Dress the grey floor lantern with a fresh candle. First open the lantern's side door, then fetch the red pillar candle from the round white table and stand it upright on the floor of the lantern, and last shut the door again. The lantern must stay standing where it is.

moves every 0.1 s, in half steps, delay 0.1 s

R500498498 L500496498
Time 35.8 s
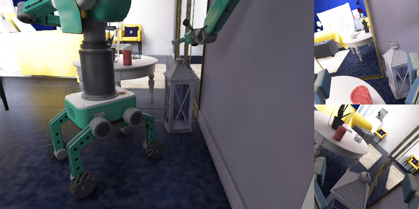C522 R531515538461507592582458538116e561449431 L420506630599507511511506401116e293484585

B500499497
B500496489
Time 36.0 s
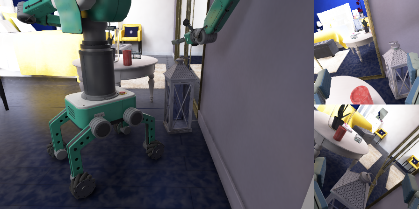C522 R531515538461507592582458538116e561449431 L420506630599507511511505401116e293484585

B501492477
R501498496 L501496496 B501488466
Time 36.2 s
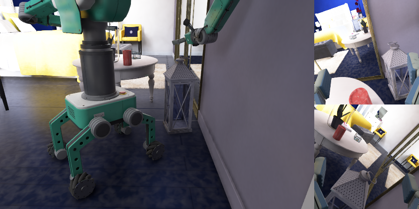C522 R532515535463507593583458536116e561449429 L424506629599507509508505400116e295484587

B501484456
B501480446
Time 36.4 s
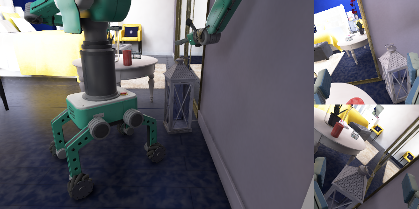C522 R536515527469507595585458532116e559449420 L433506627600507503503505400116e301484591

B502477437
B502475430
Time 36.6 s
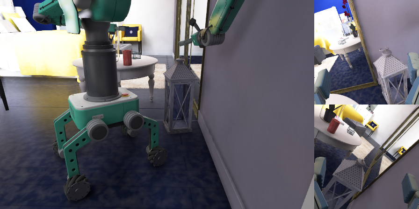C522 R541515513477507597588458524116e555449407 L447506622600507495494505400116e311484597

B501474425
B501473422
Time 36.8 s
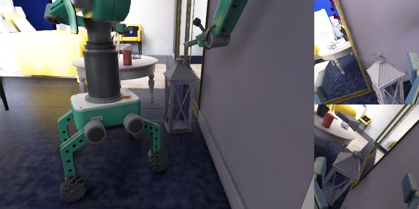C522 R546515496487507599590458515116e549449390 L464506615598507484484505401116e326484604

B501472420
B501472420
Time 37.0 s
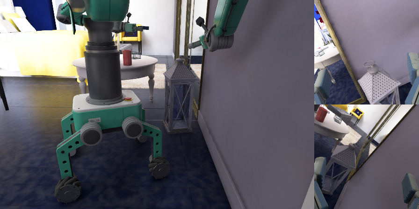C522 R549515478499507600591458504116e539449372 L481506605596507473472505404116e342484610

B501473422
B501474426
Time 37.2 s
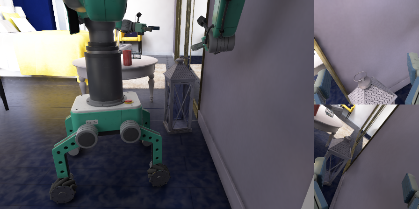C522 R550515458511507599591458493116e527449354 L497506593592507461461505408116e360484615

B501476431
B502478439
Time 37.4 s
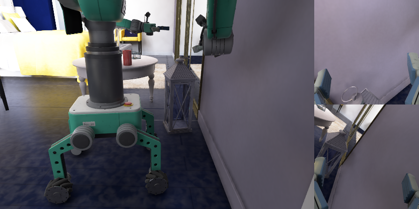C522 R548515441521507597589458483116e514449339 L511506580587507452451505413116e377484617

B502481447
B501485456
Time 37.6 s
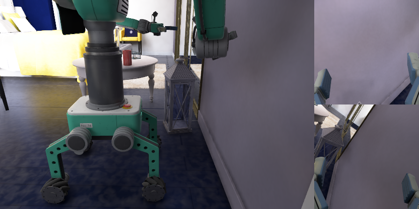C522 R546515427530507595587458476116e502449328 L521506569583507444444505417116e392484617

B500488466
B501492478
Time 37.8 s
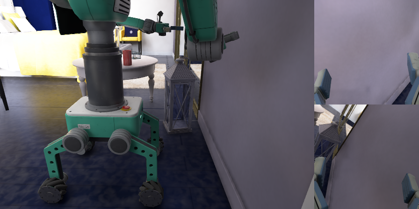C522 R543515417536507593586458470116e493449321 L527505560579507439439506421116e402484616

B501496490
hold
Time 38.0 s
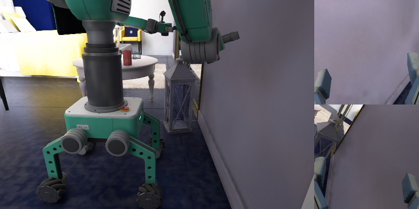C522 R542515412538507592585458468116e488449317 L529505556578507437437506423116e408484616

hold
hold
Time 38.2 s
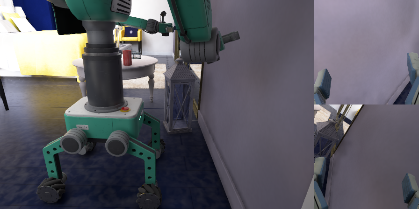C522 R542515412538507592585458468116e487449316 L530506556577507437437506423116e409484615

hold
hold
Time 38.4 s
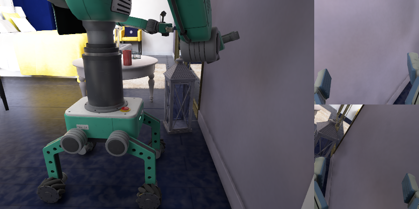C522 R542515413538507592585458468116e487449316 L530506556577507437437505423116e409484616

R498500500 L498500500
R498512500e502514500 L498512500e502514500
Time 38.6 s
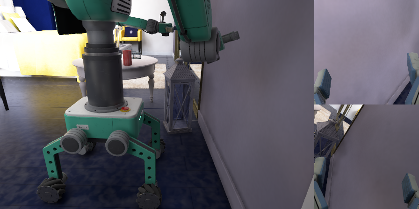C522 R542515413538507592585458468116e487449316 L529506556577507437437505423116e409484616

R498528500e502530500 L498528500e502532500
R498538500e500542500 L500536500e502542500
